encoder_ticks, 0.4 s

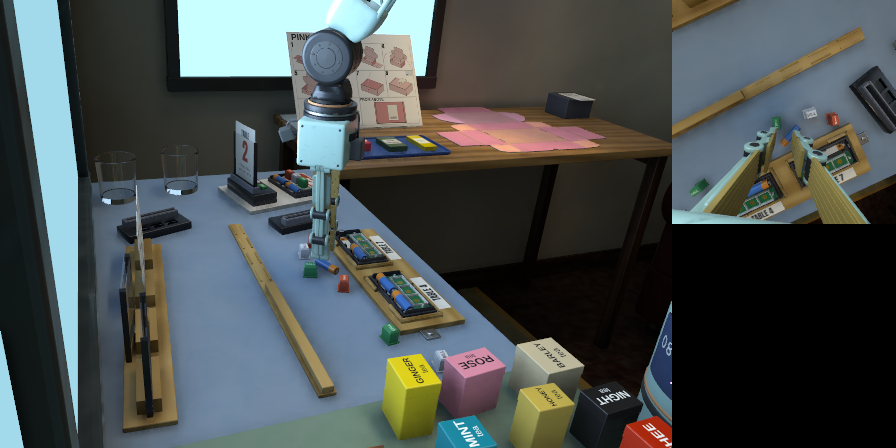R joints 18 41 110 -1 30 -1, 717 -220 927, -1 -1 -100, -27 -96 1, 30. Torso joints 163. Base. Camera 771 754 1402, -7 -91 -41, -100 5 7
2247,2510,3304,2036,2385,2041,30,163,0,0,2048

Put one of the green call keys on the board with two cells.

2232,2521,3285,2042,2383,1872,30,163,0,0,2048
